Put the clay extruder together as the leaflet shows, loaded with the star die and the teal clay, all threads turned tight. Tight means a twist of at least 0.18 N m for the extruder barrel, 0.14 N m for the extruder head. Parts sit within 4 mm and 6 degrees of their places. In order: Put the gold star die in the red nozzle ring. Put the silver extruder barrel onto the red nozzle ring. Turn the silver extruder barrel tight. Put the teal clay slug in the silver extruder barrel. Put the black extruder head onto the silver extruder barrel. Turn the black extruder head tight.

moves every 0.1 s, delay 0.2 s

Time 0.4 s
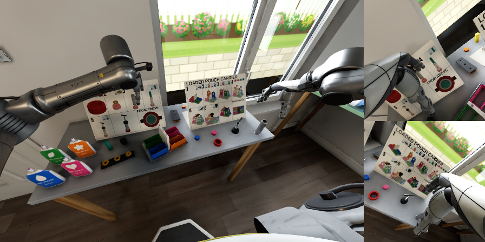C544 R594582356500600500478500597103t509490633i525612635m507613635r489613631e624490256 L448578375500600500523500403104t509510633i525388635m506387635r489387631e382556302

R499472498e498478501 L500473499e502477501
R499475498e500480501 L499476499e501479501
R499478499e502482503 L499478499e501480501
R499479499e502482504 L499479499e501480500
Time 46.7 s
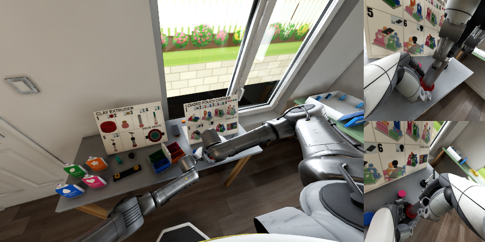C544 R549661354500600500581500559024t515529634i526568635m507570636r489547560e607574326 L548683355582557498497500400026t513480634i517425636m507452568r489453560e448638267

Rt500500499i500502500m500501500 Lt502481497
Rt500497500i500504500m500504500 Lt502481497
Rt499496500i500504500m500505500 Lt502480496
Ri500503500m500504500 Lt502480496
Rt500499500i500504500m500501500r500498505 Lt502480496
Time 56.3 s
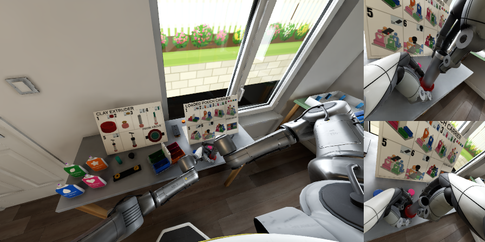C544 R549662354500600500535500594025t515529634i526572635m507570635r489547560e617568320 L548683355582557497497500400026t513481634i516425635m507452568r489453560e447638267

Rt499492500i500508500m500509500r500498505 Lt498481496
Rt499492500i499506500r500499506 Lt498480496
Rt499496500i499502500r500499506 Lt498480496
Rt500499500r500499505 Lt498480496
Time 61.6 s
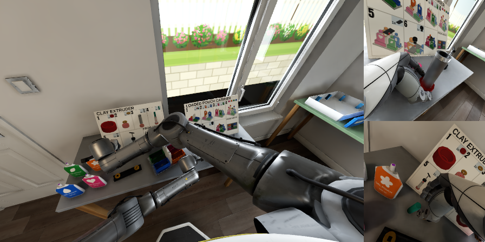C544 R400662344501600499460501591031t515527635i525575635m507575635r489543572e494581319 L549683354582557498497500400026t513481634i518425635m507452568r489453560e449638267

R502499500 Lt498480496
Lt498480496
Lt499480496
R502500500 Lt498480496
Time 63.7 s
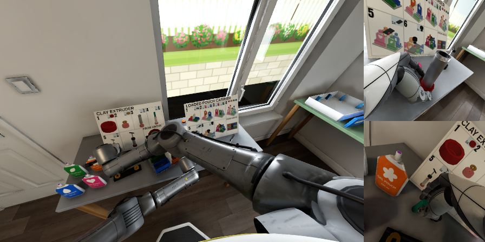C544 R399671344500600500459500591019t516534635i525569635m507569635r489543572e493588315 L549683354582557498497500400026t513481634i517425635m507452568r489453560e449638267

Rt501508498i500499500m500497499 Lt499480496
Rt500506499m500496499r500500497 Lt499480496
Rt500505499m500495499r500500497 Lt499480496
R501496499t500504499r500500497 Lt499480496
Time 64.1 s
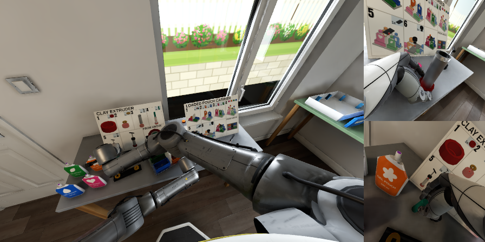C544 R399671344500600500459500591016t516536634i525568635m507569635r489544569e493588315 L549683354582557498497500400026t513481634i517425635m507452568r489453560e449638267

R501491499r500500497 Lt499480496
R505484499500501500500 Lt499480496
R513480499500504500500r500501498e511486516 Lt499480496
R525474500500507500500t500506498e520482524 Lt499480496
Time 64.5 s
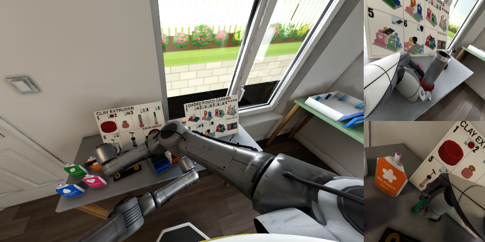C544 R399670344500600500459500591016t516536634i526567635m507568636r489544566e493587316 L549683354582557498497500400026t513481634i517425635m507452568r489453560e449638267

R538467501499510500500t500507498r500501498e528481530 Lt499480496
R546464502499512500500t500508498i500498499m500495498r500501498e535479531 Lt499480496
R549464502499513499500t500508498r500501498e537479528 Lt499480496
R550466502499512499500t500508498i499497499r500501498e536482524 Lt499480496
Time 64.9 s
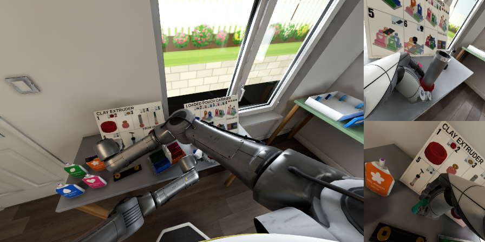C544 R406660344499600501466499594015t516536634i526567635m507568636r489544564e503579327 L549683354582557498497500400026t513481634i517425635m507452568r489453560e449638267

R551466502500511498500t500507498m499494498r500501498e537482521 Lt499480496
R552468503500510498500t500507498e540482519 Lt499480496
R553470504499510498500e542482517 Lt499480496
R553471505499508499500t500508498m500495498e545481515 Lt499480496
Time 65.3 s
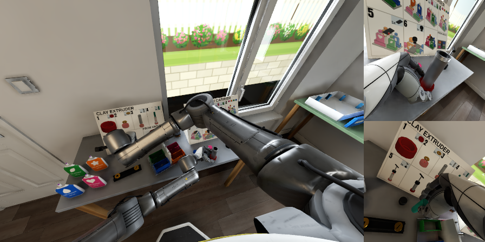C544 R430643346499600501485499599015t516536634i525567635m507568636r489546561e519571338 L549683354582557498497500400026t513481634i517425635m507452568r489453560e448638267

R554473506499505499500t500508498 Lt499480496
R555477508t500508498 Lt499480496
R557482509500498498500t500508498e558483506 Lt499480496
R558488509500495498500t500508498e563482502 Lt499480496
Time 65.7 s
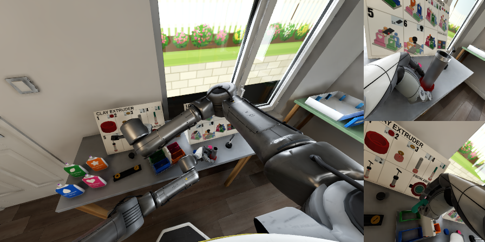C544 R453631349498600500496500600015t516536634i525567635m507568636r489546560e539564344 L549683354582557498497500400026t513481634i517425635m507452568r489453560e448638267

R559494509499492499500t500508498e567485496 Lt499480496
R559500508499490499500t500508498 Lt499480496
R559504507500489499500t500507498 Lt499480496
R559508504500490499500t500507498e568495478 Lt499480496
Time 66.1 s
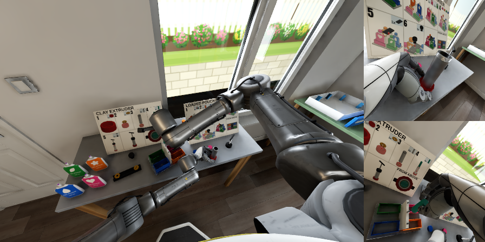C544 R477626353499600500489500599015t516536634i525567635m507568636r489546560e566557345 L549682354582557498497500400026t513481634i517425635m507452568r489453560e448638267

R558510501500491500500t499507498e565493473 Lt499480496
R557511499499491500500t499508498 Lt499480496
R558512498499492500500t499508498 Lt499480496
R558513498500494500500t499507498 Lt499480496
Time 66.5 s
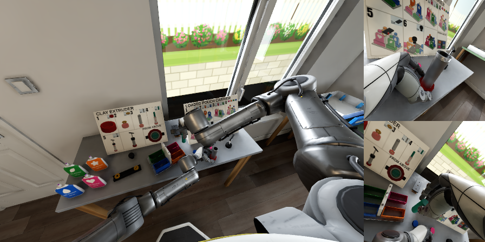C544 R503629356500600501474499597015t516536634i525566635m507568636r489546560e596555336 L548683354582557498497500400026t513481634i517425635m507452568r489453560e448638267

R557513496500495500500t499507498e549490460 Lt499480496
R555513495500495500500t499507498e540488459 Lt499480496
R553513495500495500500t499507498e537488459 Lt499480496
R545511495t499507498e527490466 Lt499480496
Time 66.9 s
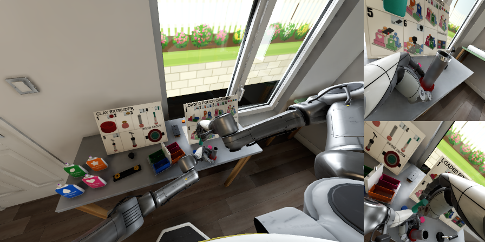C544 R528635355500600500464500593015t516536634i525566635m507568635r489546560e619552319 L548683354582557498497500400026t513481634i517425635m507452568r489453560e447638267

R531507496500498500500t499507498 Lt499480496
R516503498t499508498 Lt499480496
R505501499t499505499i500499500m500496499r500500501 Lt499480496
Rt499505499 Lt499480496
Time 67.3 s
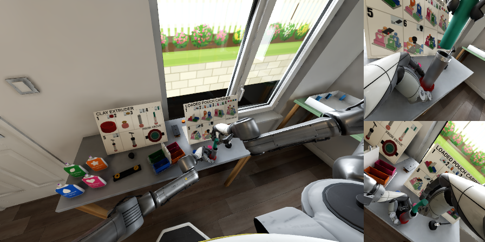C544 R547640354500600500459500591015t516535634i525566635m507567635r489546560e631547305 L548683355582557498497500400026t513481634i517425635m507452568r489453560e447638267

Rt499505499r500499502 Lt499480496
Rt499505498 Lt499480496
Rt499505498m500497498r500499502 Lt499480496
Rt499504499i500499500 Lt499480496
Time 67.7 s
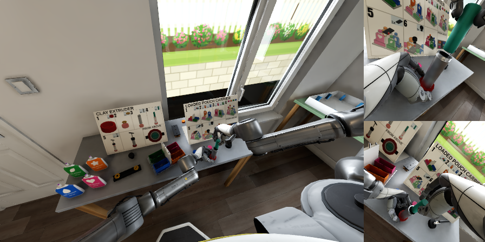C544 R549641354500600500459500591015t516535634i525567635m507568636r489546561e633547303 L548683355582557498497500400026t513481634i517425635m507452568r489453560e447638267

R498498498t499505499 Lt499480496
Rt499505499i500499499m500496499 Lt499480496
Rt499506499 Lt499480496
Rt499506499 Lt499480496
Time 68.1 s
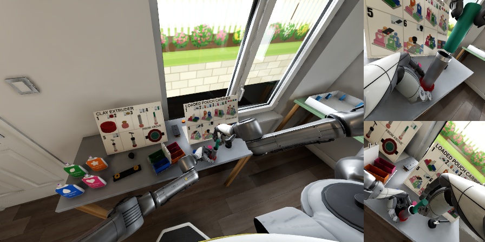C544 R549640354500600500459500591016t516535634i525567635m507568635r489545563e632547303 L548683355582557498497500400026t513481634i517425635m507452568r489453560e447638267

Rt499505499 Lt499480496
Rt499505499 Lt499480496
R498502498t499505498 Lt499480496
R498505498t499505498 Lt499480496
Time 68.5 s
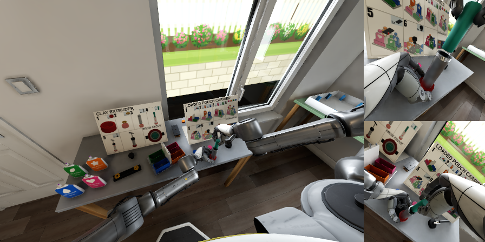C544 R549640353500600500459500591015t516535635i525567635m507568636r489545563e632547303 L548683355582557498497500400026t513481634i517425635m507452568r489453560e447638267

R498505498t499505498 Lt500480496
R499504499t499505499 Lt500480496
R499503499t499505499 Lt500480496
R499502498t499505499 Lt500480496
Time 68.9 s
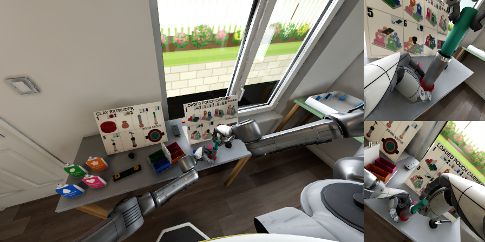C544 R548642353500600500459500591015t516535634i525567635m507568636r489545563e632549304 L548683355582557498497500400026t513481634i517425635m507452568r489453560e447638267

R499501498t499505499 Lt500480496
Rt499505499 Lt500480496
Rt499505499 Lt500480496
Rt499506498 Lt500480496
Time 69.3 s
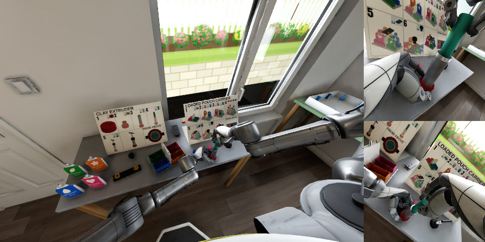C544 R548644353500600500459500591016t516535634i525567635m507568636r489545563e632550304 L548683355582557498497500400026t513481634i517425635m507452568r489453560e447638267

R499500499t499506498 Lt500480496
R499509499t499505498 Lt500480496
R500518499t499505499m500496498 Lt500480496
R500523499t499505499 Lt500480496
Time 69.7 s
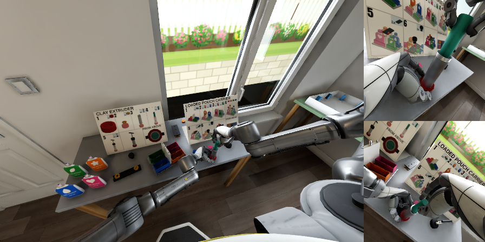C544 R548644353500600500459500591015t516535634i525567635m507568636r489545563e632550304 L548683355582557498497500400026t513481634i517425635m507452568r489453560e447638267

R499522498t499504499m500497499 Lt500480496
R499513498t500502499i500499500m500499500 Lt500480496
Rt500500499i500501500m500501500 Lt500480496
Rt500499500m500501500 Lt500480496
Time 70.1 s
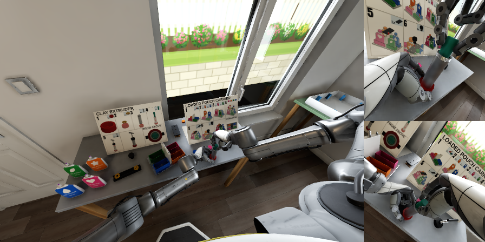C544 R548653353500600500459500591016t516535634i525567635m507568635r489545563e631557306 L548683355582557498497500400026t513481634i517425635m507452568r489453560e447638267

Rt500499500i500502500m500501500 Lt500480496
Rt500499500m500501500 Lt500480496
Rt500497500i500503500m500503500 Lt500480496
Rt499494500i500506500m500506500r500499503 Lt500480496
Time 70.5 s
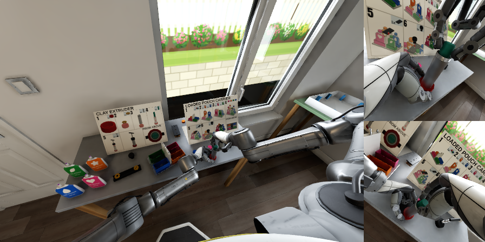C544 R548654353500600500459500591018t516534634i525568635m507569636r489545563e631558306 L548683355582557498497500400026t513481634i517425635m507452568r489453560e447638267

Rt499494500r500499505 Lt500480496
Ri500503501r500499506 Lt500480496
Ri500501501r500499505 Lt500480496
Rt500499500 Lt500480496
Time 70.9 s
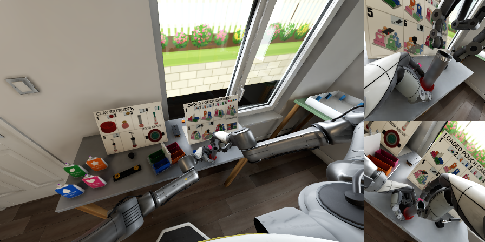C544 R548654353500600500459500591029t515529634i526573635m507574636r489544566e631558306 L548683355582557498497500400026t513481634i517425635m507452568r489453560e447638267

R499498499 Lt500480496
R499492499e499492502 Lt500480496
R499485499 Lt500480496
R499482499 Lt500480496
